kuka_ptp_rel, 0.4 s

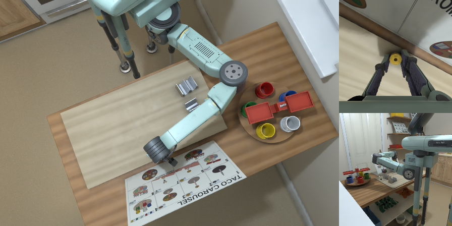R joints -12 105 88 103 75 89 -103, 602 -320 29, 0 1 -100, 22 -98 -1, 28. Torso joints 620. Base. Camera 646 -304 1120, -13 11 -99, 62 78 0

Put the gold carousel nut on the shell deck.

PTP_REL {A1 -5.41, A2 2.75, A3 -4.34, A4 2.86, A5 -2.80, A6 1.73, A7 -1.71}
GRIP(18.4)
